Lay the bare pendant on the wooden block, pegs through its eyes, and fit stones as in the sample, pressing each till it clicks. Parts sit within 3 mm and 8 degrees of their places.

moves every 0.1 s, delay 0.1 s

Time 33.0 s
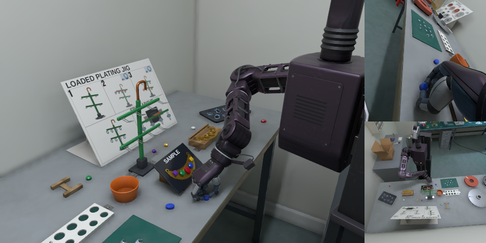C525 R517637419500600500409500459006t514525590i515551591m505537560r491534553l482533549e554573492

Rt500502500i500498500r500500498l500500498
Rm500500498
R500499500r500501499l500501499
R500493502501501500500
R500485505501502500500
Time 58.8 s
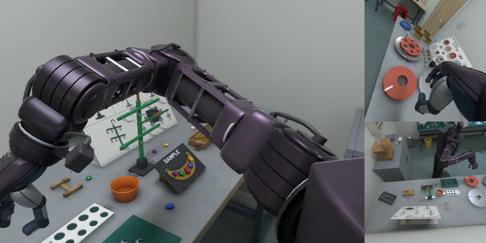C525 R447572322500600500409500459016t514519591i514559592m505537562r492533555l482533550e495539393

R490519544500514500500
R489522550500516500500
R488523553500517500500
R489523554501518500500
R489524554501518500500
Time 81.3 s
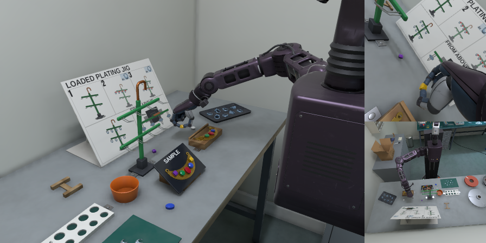C525 R505619503499600501404499527004t514526590i516549592m506537555r492535549l482534544e589551477

R552498526500518500500
R548506524500516500500
R541513520500513500500
R528519514500509499500
R515520508500505499500
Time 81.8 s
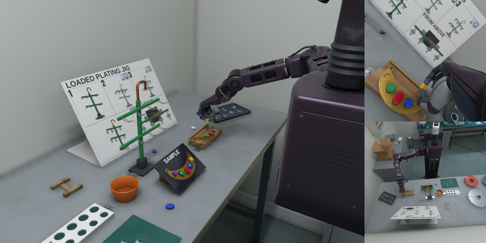C525 R528621514499600500414499551004t514526590i516549592m506537555r492535548l482534544e604554474

R505514502
hold
hold
hold
R499501499500504500500
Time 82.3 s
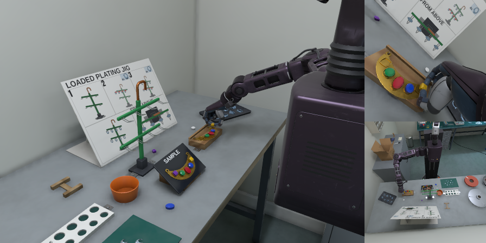C525 R531626516500600500416500554004t514526590i516549592m506537555r492535548l482534544e604555474

R499502500500507501500
R499504500500507500500
R499504499500504500500
R499505499
R500505499
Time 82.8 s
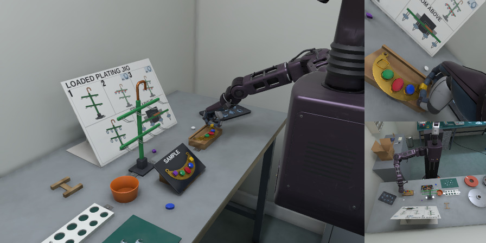C525 R530628516500600500420500560004t514526590i516549592m506537555r492535548l482534544e603555474

R500504499
R500503499t501503499i500497499
Rt500501500i500499500
Rt500499500i500501500
Rt500497500i500504500
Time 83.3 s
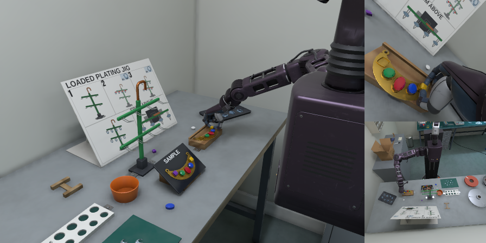C525 R530629516500600500420500560005t514526591i515549592m506537555r492535548l482534544e602555475

Rt500496500i500504500
hold
Rt500499500i500503500m500500503r500500502l500500501
Rt500501500i499502500m500500505r500498503
Ri499502500m500499506r500499505l501499504
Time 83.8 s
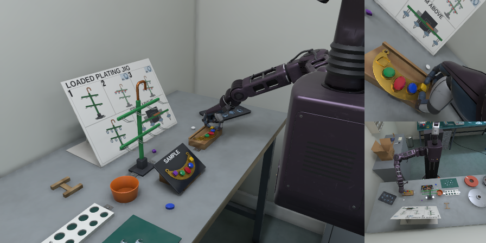C525 R530629516500600500420500560011t514522591i515554592m506537556r492535549l482534544e602556475

Rl500500503
Rm500500503r500500503l500500503
Rl500500502
Rr500500502l501499503
hold
R500496498l500500501
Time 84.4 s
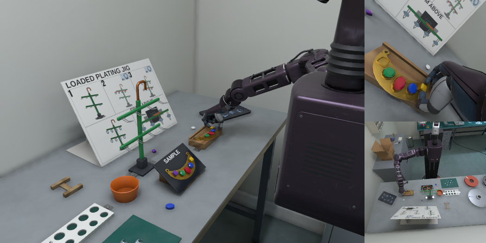C525 R530629516500600500420500560010t514523591i514555592m506537562r492534555l482533550e602555475

R501492498
R501490498t500505500i500495500
hold
Ri500495500
Ri500495500
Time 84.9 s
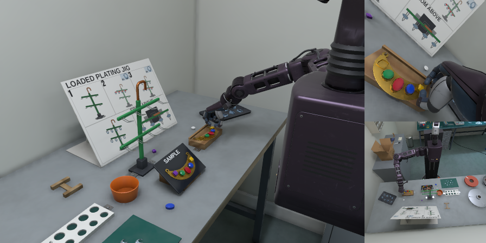C525 R531627516500600500420500560004t514527591i515551592m506537562r492534555l482533550e604555474

Rt500501500
Rt500497500i500499500
Rt501504498i501494497m500500499r500500499l500500499
Rt500504500i500499500m500500501r499500500l500499500
Rt501506497i501495497m499500500r500500499
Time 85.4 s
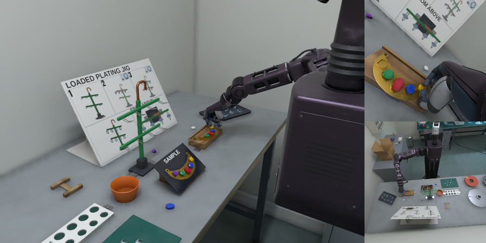C525 R531627516500600500420500560000t515530590i516545591m506537562r492534555l482533549e604555474

Rt500502501i500502501m500500501r500500501
R500501499t500500501
R500505499
R500508499
R500510499
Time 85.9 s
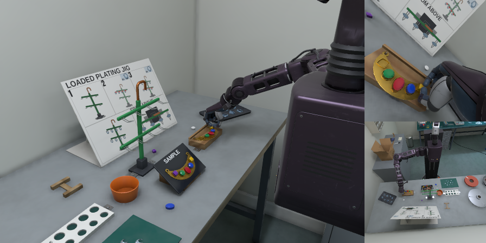C525 R531628516500600500420500560000t515532590i516546590m506537562r492534556l482532550e603555474

R500511499
Ri499502502
Rt500499501i499501501r500500499
Rt501502500i500498500m500500498r500500498l501501499
Rt501506498i501495499m500500497r500500497l501500498
R500507499t502509496i502492497
